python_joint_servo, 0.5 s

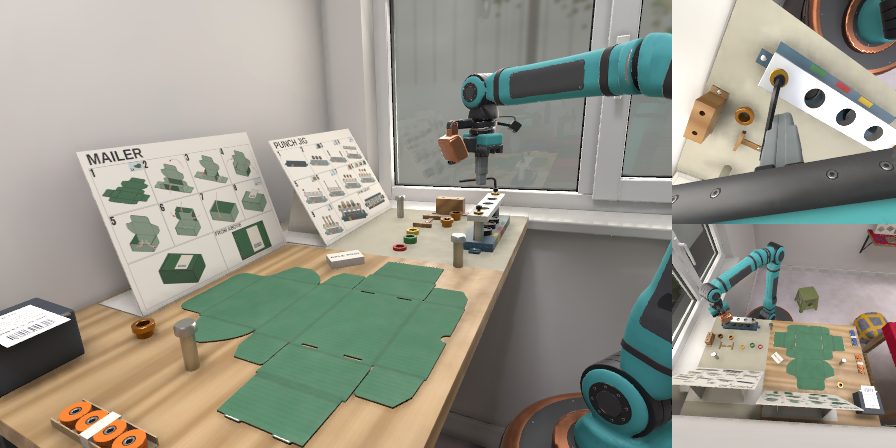R joints 36 -18 110 0 87 -78, 395 -246 125, 0 0 -100, -66 75 0, 0. Camera 227 881 331, 46 -85 -27, -89 -46 -7
arm.servo_j([0.632, -0.306, 1.924, -0.004, 1.523, -1.353])
arm.gripper.move(0.000)

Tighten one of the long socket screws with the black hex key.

arm.servo_j([0.811, -0.272, 1.899, 0.003, 1.519, -1.657])
